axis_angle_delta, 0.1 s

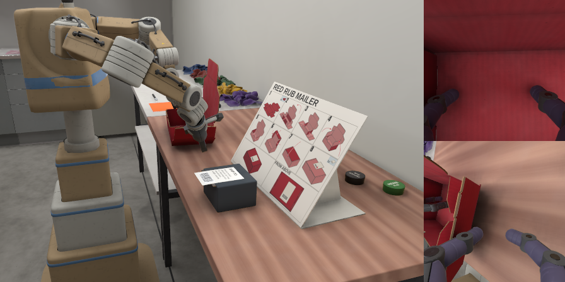R 396 -254 66, 28 68 -68, 12 -72 -68, 28, tips 0 -22 146, 0 22 146. L 435 36 19, 35 -3 -94, -10 -100 -1, 90, tips 0 54 146, 0 -53 147. Base. Camera 95 -1381 502, 27 90 -35, 96 -29 0

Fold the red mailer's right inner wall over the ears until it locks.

right position: 1.1 4.0 1.6; rotation: 0.00 -1.00 0.00 3.6; thumb: 0.0 0.0 0.0; index: 0.0 -0.1 0.0
left position: -0.1 0.1 -1.2; rotation: -0.68 0.71 -0.18 0.6; gripper: 9.4; thumb: 0.0 0.3 0.0; index: 0.0 0.0 0.1
base: 0.0 0.0 0.0
